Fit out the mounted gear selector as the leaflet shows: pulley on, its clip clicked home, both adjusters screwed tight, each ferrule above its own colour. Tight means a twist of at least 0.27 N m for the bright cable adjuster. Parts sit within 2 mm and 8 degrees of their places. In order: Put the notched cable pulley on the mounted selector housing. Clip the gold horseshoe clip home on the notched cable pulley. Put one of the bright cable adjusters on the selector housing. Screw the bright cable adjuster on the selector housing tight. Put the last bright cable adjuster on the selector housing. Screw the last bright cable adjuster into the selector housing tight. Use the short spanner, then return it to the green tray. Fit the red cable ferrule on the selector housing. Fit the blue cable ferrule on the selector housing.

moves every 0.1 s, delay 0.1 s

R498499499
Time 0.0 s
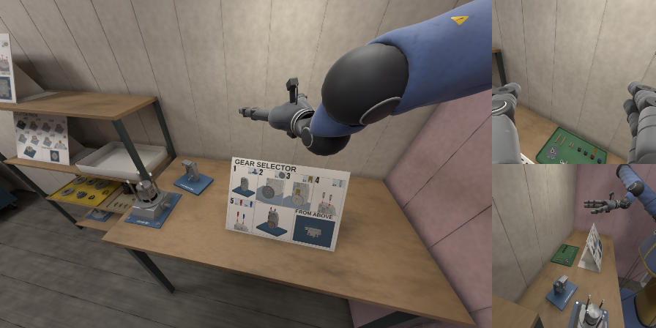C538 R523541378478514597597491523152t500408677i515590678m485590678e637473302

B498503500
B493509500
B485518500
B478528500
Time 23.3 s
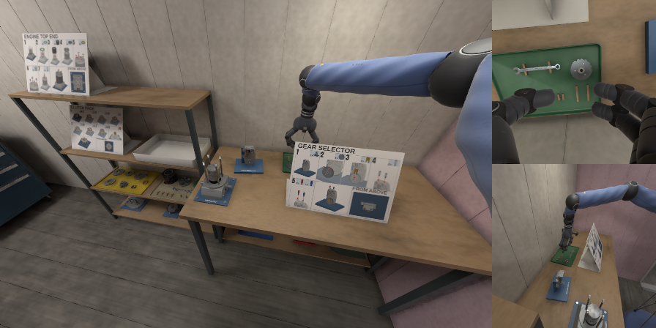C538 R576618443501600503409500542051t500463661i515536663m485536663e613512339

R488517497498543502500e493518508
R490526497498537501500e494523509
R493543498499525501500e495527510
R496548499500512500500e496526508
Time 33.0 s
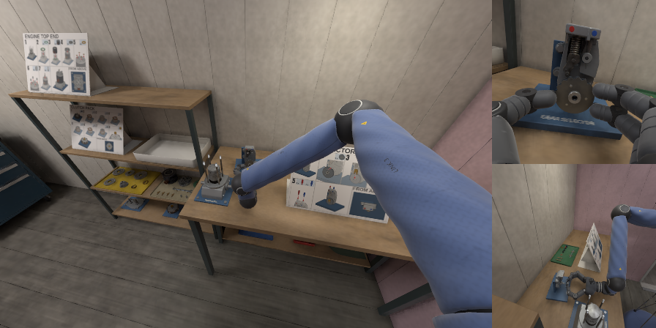C538 R507641431504505600599490497046t500465659i515533660m485533660e578544355

R499501504
R498499500501500500500
hold
R500499499
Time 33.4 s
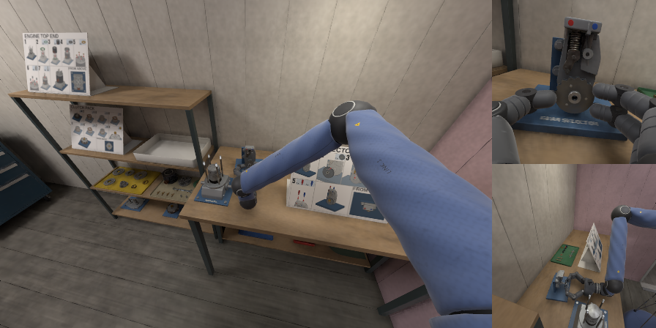C538 R507642433504503600600492497046t500465659i515533660m485533660e575545356

hold
R499499500
R500498501
R500498502
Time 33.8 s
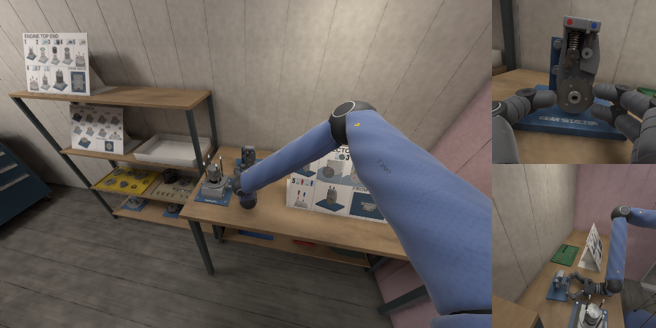C538 R507642433504503600600492497046t500465659i515533660m485533660e575545355

R499498502
R499499502
R499499503
R499499504500500498500
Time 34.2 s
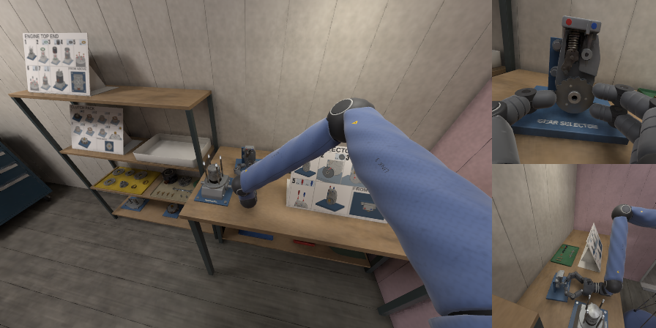C538 R508642435504502600600492497046t500465659i515533660m485533660e573543356

R499499504500500497500
R499499504500500497500
R499499504500500497500
R499499505500500496500
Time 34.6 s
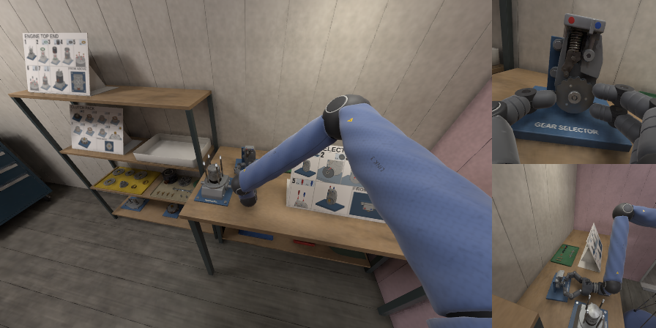C538 R508642437503502600599488497046t500465659i515533660m485533660e569541356

R499500504500500496500
R499499503
hold
hold
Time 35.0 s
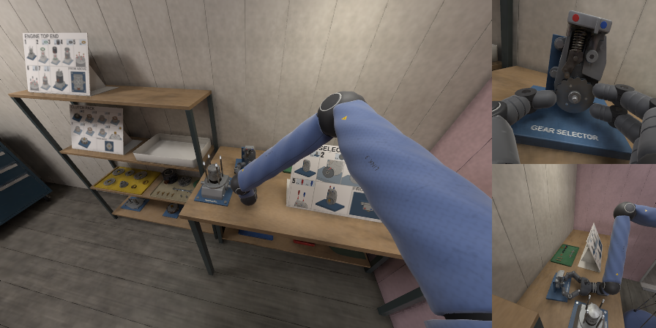C538 R508642439503502600599484497046t500465659i515533660m485533660e565539356

Rt500507498i500495499m500495499
Rt500503499i500498500m500498500
Rt500500501i500501500m500501500
Rt500499502i500502502m500502501
Rt500497504i500503504m500503503
Rt500497504i500503504m500504504
